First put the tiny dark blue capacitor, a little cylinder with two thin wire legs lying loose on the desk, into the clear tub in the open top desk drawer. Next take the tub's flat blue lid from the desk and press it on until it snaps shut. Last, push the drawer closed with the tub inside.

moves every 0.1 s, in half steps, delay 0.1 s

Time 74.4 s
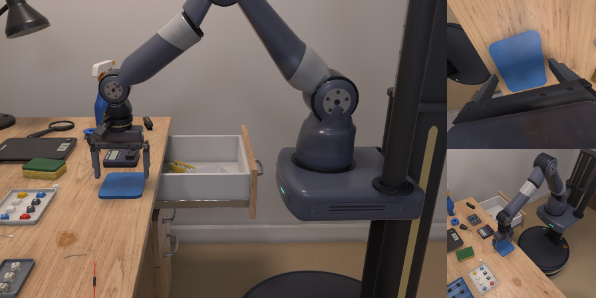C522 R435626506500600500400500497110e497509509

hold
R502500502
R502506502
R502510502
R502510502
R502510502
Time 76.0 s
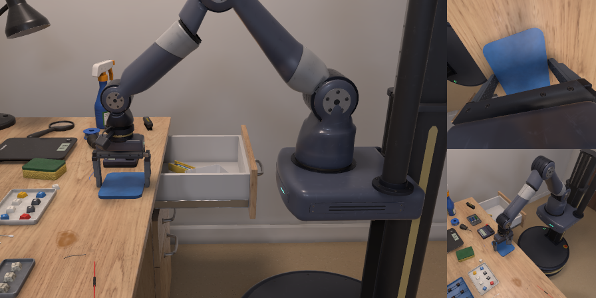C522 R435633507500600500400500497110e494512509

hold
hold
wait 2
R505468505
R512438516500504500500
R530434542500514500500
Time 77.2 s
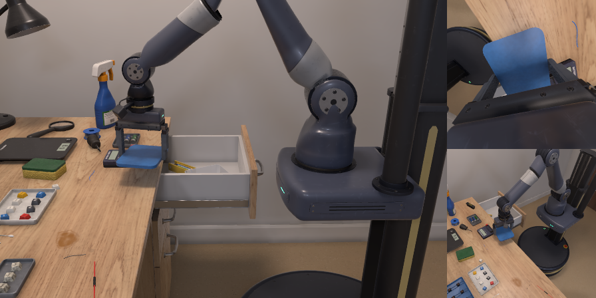C522 R447619525500600500402500520105e507500519

R564498594500532500500
R564500594500532500500
R564500594502532500500
R564500594502532500500
R561504592502532500500
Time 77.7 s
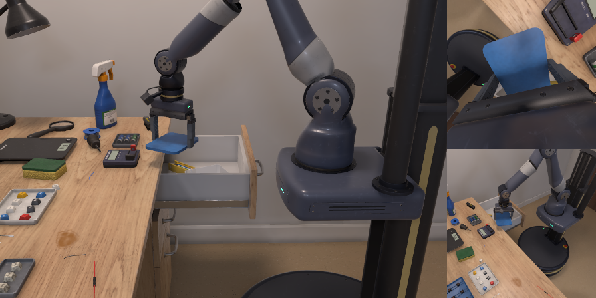C522 R466619553500600500414500551105e518495533

R561514590500532498500
R559528587500532500500
R554546581502532500500
R548566570502532500500
R538582555500530500500
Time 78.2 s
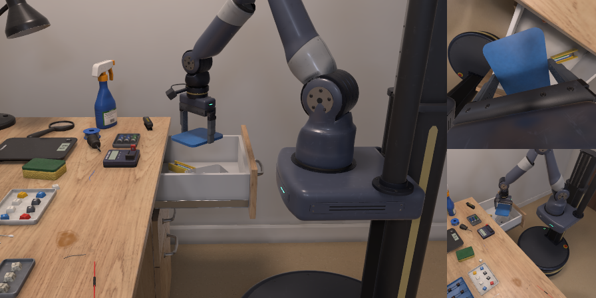C522 R480625574500600500431500572105e520497544

R523588537500528500500
R513588522502526500500
R508576511502522500500
R505564503500518500500
R500550502500512500500
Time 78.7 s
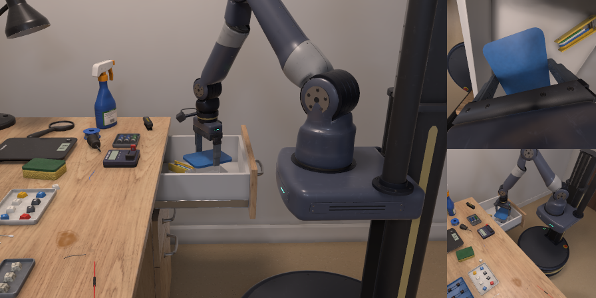C522 R487648584500600500452500588105e512512559

R500536500
R500518500
hold
hold
hold
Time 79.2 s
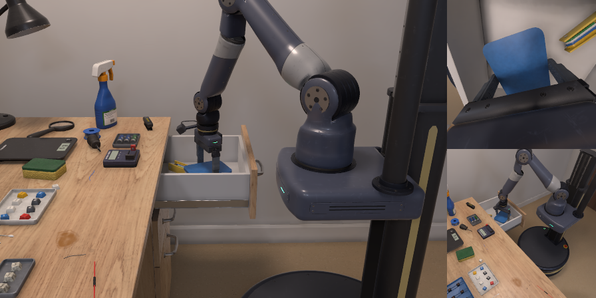C522 R487656584500600500456500590105e508518563

hold
hold
R499498496
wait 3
R502506502
R502510502
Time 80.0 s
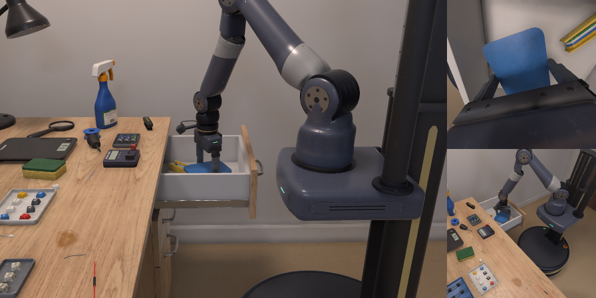C522 R487656583500600500456500590105e508518563

R502512500
R500510500
hold
hold
hold
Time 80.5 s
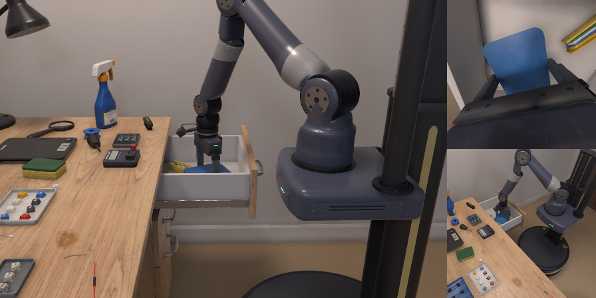C522 R487659584500600500456500590105e507520564

R502506500
R502512500
R500514498
R500520498
R500524498
R502528498
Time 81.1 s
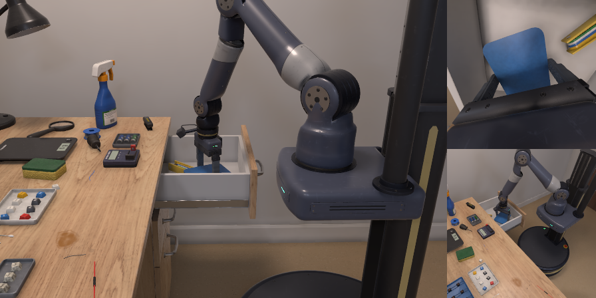C522 R487660584500600500456500590105e507521564

R502526500
R502522500
hold
hold
R502510500
R502502500500500500510
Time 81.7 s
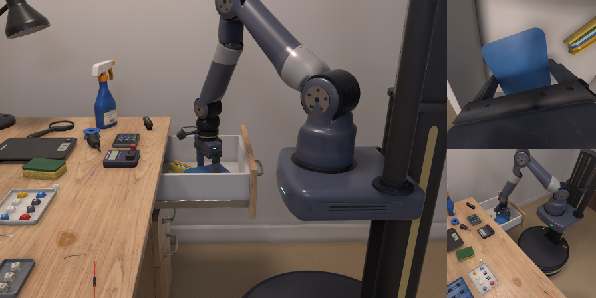C522 R487661584500600500456500590105e506522565

hold
R500500500
R500498500
R500492498
R502466500
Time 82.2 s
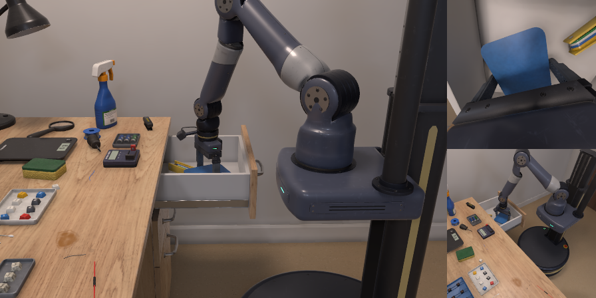C522 R487661584500600500456500590110e507522565

R504436499500502502460
R508414499494508513460
R514408500489512524460
R540416511486514530460
R563434519486516532460
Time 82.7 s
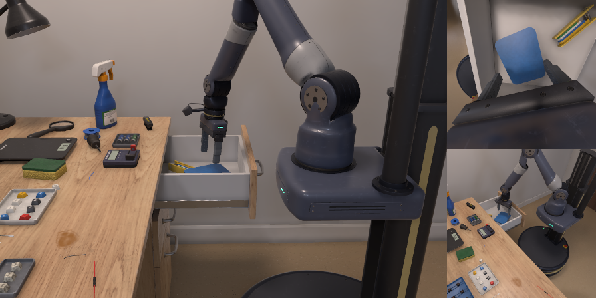C522 R489642584488599495462500593087e517508560

R579458527488516532460
R589476532491516534460
R594490533491516534466
R594496533493516533500
R596500535493516533500
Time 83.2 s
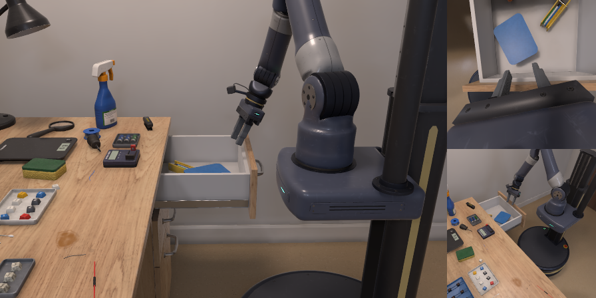C522 R512634592457590490477500597042e543501567

R594506535495514533500
R581526531496514533500
R564548525496516531500
R530562514496514529500
R501568504497512525500
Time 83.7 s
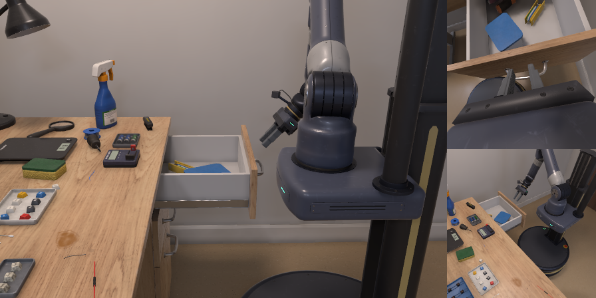C522 R533641600430571494492500600030e569513582

R480558499500508514500
R475540497501504506500
R484522498
hold
hold
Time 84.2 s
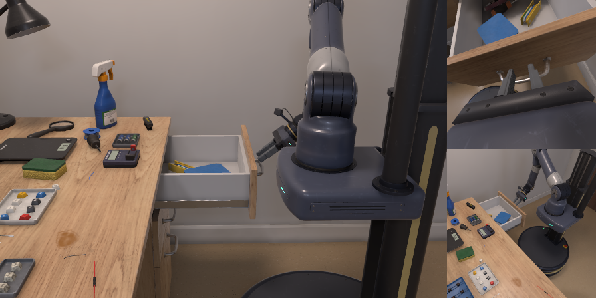C522 R529652601423564498497500600030e573530593

hold
R482498499
R463498497
R447500497
R437500497
R419498495
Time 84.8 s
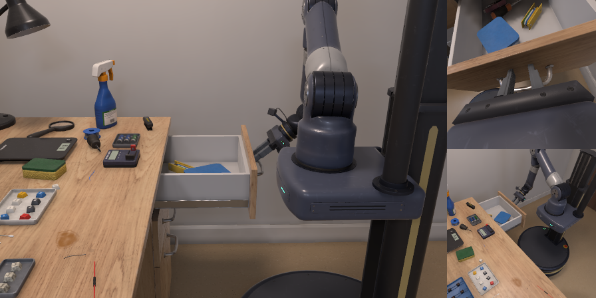C522 R522652600424564498497500600030e564529593

R400498496
R394498495
R390498495
R392498493
R390498493
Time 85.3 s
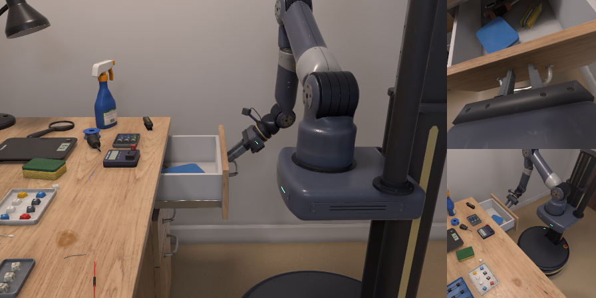C522 R500652600424565498498500600031e546529592

R392498493
R392498493
R396496494
R400496494501498504500
R408496493
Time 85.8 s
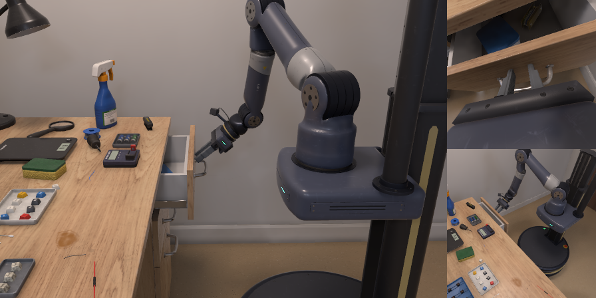C522 R474652599424565498498500600030e526530585

R416496493
R426496494
R435496495
R447496495
R455496496
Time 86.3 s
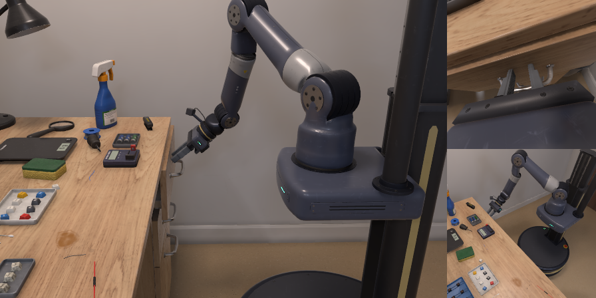C522 R455652598424565498498500600030e513532579

R465496495
R471496496
R475496495
R477496495
R479496497
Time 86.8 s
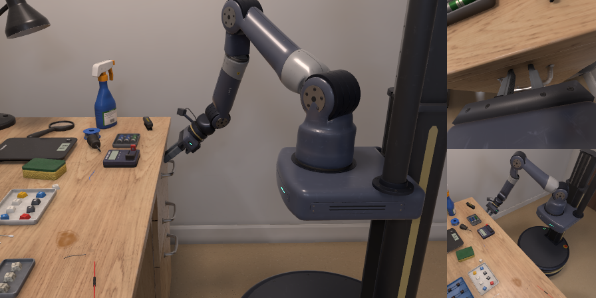C522 R450652598424565498498500600030e510533577

R477496497
R475496495
R473496496
hold
hold
R498490498499498504540
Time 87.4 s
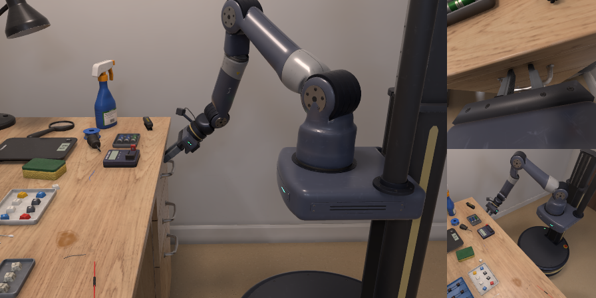C522 R450652598425566498498500600030e510533577

R524484499499498506540
R553480501501500504540
R567480503500500502540
R567482505500500500540
R561484504500500500540
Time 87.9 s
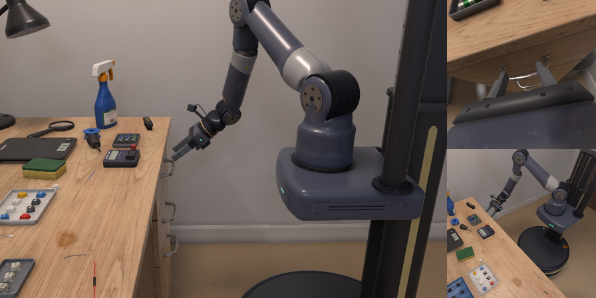C522 R462648598424564498497500600071e519528580

R549488501500500500539
R536490501
R520494497
hold
hold
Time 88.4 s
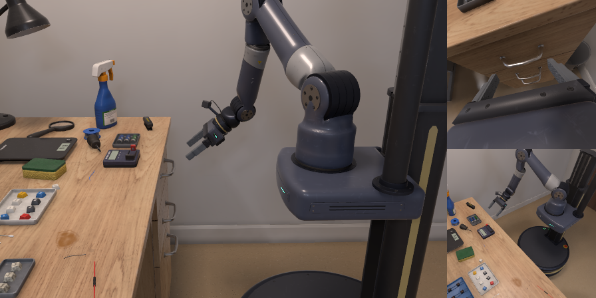C522 R470646598423564498497500600110e524525581

R500500500
hold
hold
hold
hold
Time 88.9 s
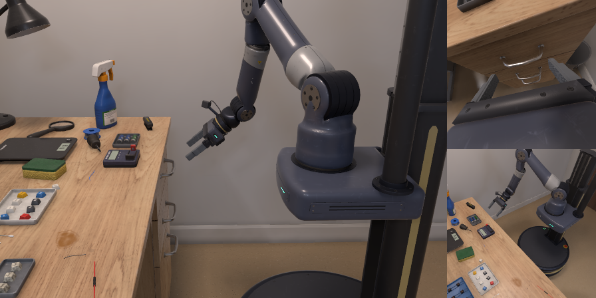C522 R470646598423564498497500600110e524525582

hold
hold
hold
hold
hold
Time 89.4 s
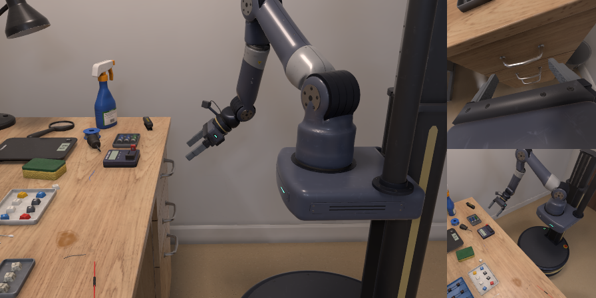C522 R470646598423564498497500600110e524525582

done
